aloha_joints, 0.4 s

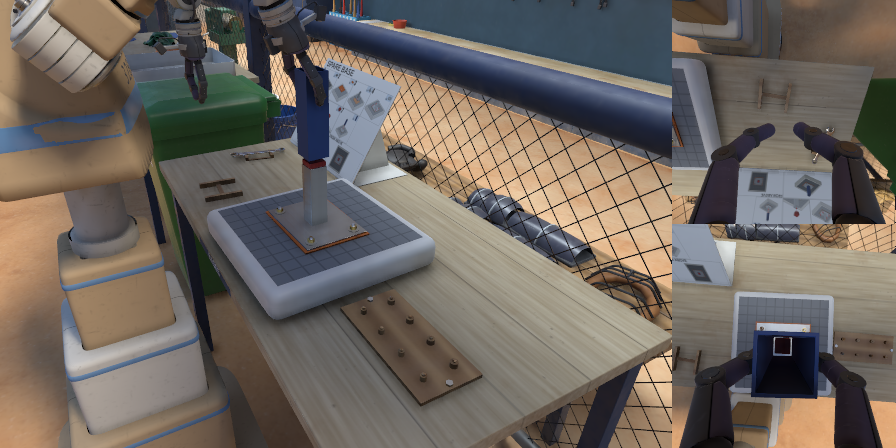R joints 131 12 -110 113 -67 11 -82, 411 -116 346, 37 2 -93, 5 -100 0, 40, tips 0 -29 146, 0 28 146. L joints 128 48 -121 135 -72 15 89, 291 304 260, 0 0 -100, -12 99 0, 20, tips 0 19 146, 0 -18 146. Torso joints 566. Base. Camera 21 -964 599, 40 77 -50, 89 -46 -1
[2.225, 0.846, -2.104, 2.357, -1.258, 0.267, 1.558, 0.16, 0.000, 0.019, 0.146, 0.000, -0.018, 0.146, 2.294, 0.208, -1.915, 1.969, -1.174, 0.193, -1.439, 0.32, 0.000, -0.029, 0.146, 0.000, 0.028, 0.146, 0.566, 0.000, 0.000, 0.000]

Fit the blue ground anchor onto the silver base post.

[2.225, 0.846, -2.104, 2.358, -1.258, 0.266, 1.559, 0.16, 0.000, 0.018, 0.146, 0.000, -0.018, 0.146, 2.275, 0.206, -1.923, 1.974, -1.168, 0.169, -1.436, 0.20, 0.000, 0.002, 0.134, 0.000, -0.013, 0.126, 0.566, 0.000, 0.000, 0.000]
